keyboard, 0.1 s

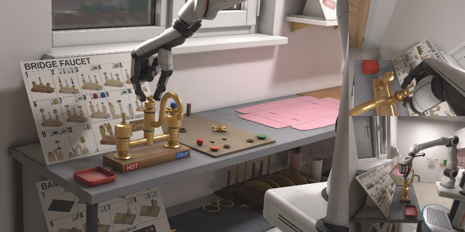R -52 365 1575, 0 100 -1, -100 0 7, 5, tips 10 48 177, 32 85 178, 8 64 99, -14 59 88, -31 58 79. Base. Camera 559, 1 26 97, 100 -4 0

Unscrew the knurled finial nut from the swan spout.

> z4 thumb 1 2 0 index -1 -2 0
